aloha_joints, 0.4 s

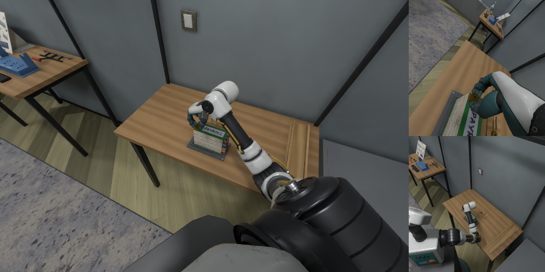R joints 17 30 114 41 -89 -8, 492 -316 137, -1 0 -100, 92 40 -1, 17, tips 15 31 124, 24 64 126, 6 63 125, -10 41 59, -21 40 53. Torso joints 360. Base. Head -34 49. Camera 75 -60 660, 52 -36 -77, -56 -83 1
[0.302, 0.524, 1.982, 0.723, -1.557, -0.140, 0.18, 0.015, 0.031, 0.124, 0.024, 0.064, 0.126, 0.006, 0.063, 0.125, -0.010, 0.041, 0.059, -0.021, 0.040, 0.053, 0.360, 0.000, 0.000, 0.000, -0.598, 0.849]

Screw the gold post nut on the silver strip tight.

[0.330, 0.147, 1.977, -0.113, -1.681, 0.358, 0.02, 0.016, 0.038, 0.122, 0.023, 0.057, 0.124, 0.006, 0.059, 0.124, -0.010, 0.042, 0.056, -0.021, 0.042, 0.051, 0.360, 0.000, 0.000, 0.000, -0.597, 0.849]
